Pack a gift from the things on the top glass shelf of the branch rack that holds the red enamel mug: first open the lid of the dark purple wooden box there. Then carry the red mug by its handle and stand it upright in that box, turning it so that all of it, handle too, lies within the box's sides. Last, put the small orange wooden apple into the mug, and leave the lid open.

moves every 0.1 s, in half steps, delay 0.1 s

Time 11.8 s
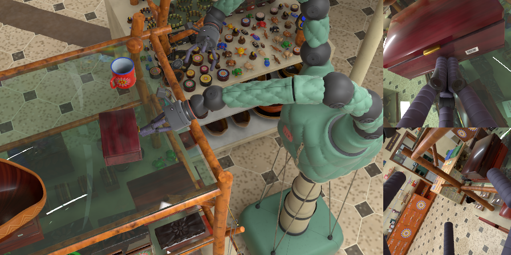C555 R508833557473507404410533528102e585765613 L463808462411538476475500597002e604768470

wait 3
L506496499
hold
L509496497
hold
hold
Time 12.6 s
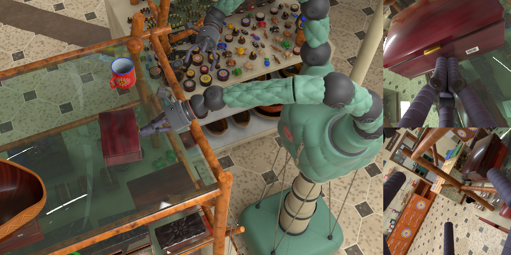C555 R508833557473507404410533528102e585765613 L463808462411538476475500597002e604768470

hold
hold
L496496497
L492494497
L492490497
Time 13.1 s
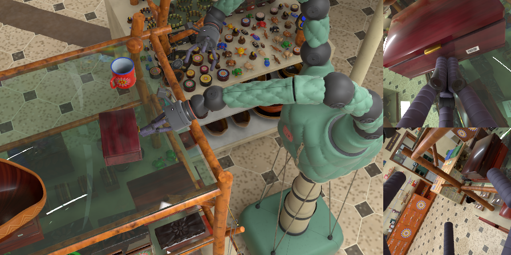C555 R508833557473507404410533528102e585765613 L463808462411538476475500597002e604768470

L496486497
L501474496499500504500
L503462496499500506500
L500452498498500512500
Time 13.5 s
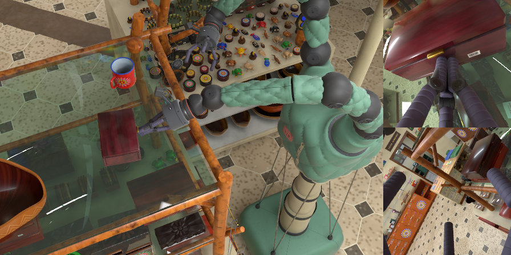C555 R508833557473507404410533528102e585765613 L462805461410537476475500597002e603768470

L498446498498500514500
L492442497498500516500
L488440496495500517500
L481440495495500517500
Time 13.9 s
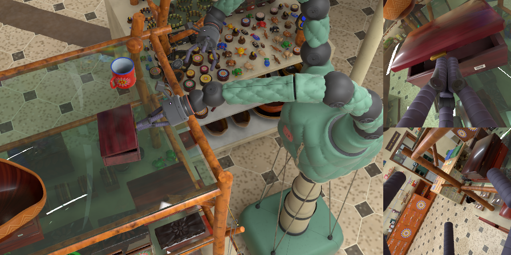C555 R508833557473507404410533528102e585765613 L460797461408529476474500597002e604768471

L477442494495500517500
L473444494495500517500
L471450491495500517500
L479464493
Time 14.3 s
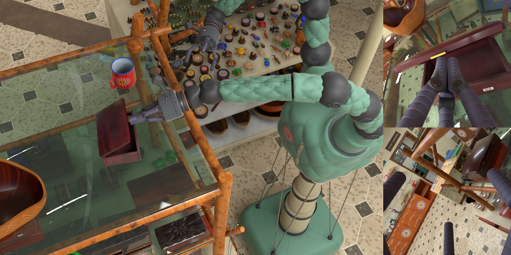C555 R508833557473507404410533528102e585765613 L455788460405520475474500597002e601770472

hold
hold
hold
hold
